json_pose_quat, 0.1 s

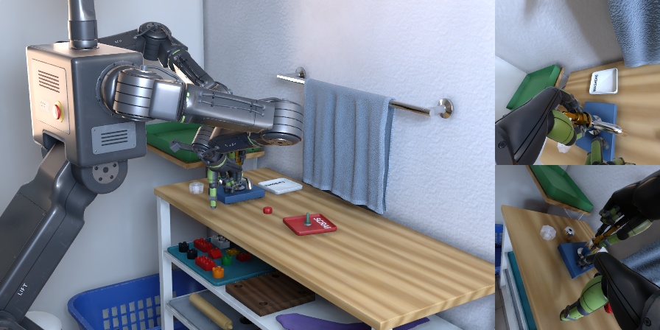R 397 7 33, 8 5 -100, 84 53 9, 92, tips 15 -7 124, 24 100 125, 6 100 125, -10 40 66, -22 39 60. L 485 61 106, 0 1 -100, -82 -57 -1, 20, tips 15 -30 124, 23 -65 125, 5 -64 125, -10 -43 56, -22 -42 51. Base. Camera -691 -1605 681, 57 78 -28, 81 -59 0
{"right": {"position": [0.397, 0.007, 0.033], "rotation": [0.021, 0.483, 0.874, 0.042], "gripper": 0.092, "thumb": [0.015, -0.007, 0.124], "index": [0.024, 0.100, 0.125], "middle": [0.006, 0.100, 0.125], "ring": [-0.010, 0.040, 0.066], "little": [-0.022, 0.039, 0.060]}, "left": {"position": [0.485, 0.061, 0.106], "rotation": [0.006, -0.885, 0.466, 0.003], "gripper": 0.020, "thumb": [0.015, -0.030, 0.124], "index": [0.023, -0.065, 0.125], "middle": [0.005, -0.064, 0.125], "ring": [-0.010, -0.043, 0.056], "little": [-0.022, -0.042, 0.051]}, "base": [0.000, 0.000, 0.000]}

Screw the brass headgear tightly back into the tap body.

{"right": {"position": [0.395, 0.005, 0.021], "rotation": [0.005, 0.483, 0.875, 0.020], "gripper": 0.094, "index": [0.024, 0.101, 0.125], "middle": [0.007, 0.104, 0.127], "ring": [-0.010, 0.040, 0.065], "little": [-0.021, 0.039, 0.060]}, "left": {"position": [0.485, 0.061, 0.105], "rotation": [0.002, -0.742, 0.670, 0.002], "gripper": 0.005, "thumb": [0.015, -0.047, 0.118], "index": [0.023, -0.056, 0.122], "middle": [0.005, -0.053, 0.121], "little": [-0.021, -0.041, 0.051]}}
